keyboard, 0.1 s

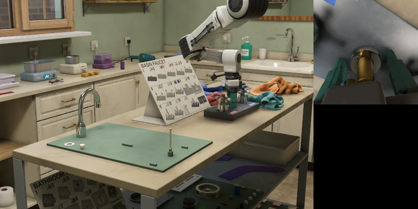R 360 482 2093, 2 100 0, 7 0 -100, 63. Base. Camera 529, 0 23 97, 100 0 0

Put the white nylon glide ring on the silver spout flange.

> r10
